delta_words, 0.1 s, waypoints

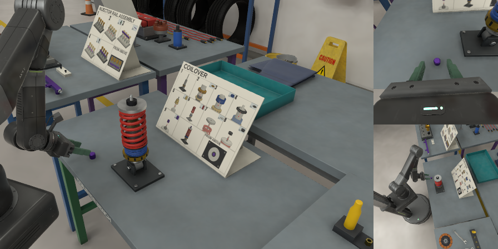R -360 667 908, 56 61 55, 70 0 -71, 56. Base. Camera 724, 1 52 85, 100 -2 0

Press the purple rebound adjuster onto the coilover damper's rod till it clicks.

R right 1 tipaway 0 B500500500
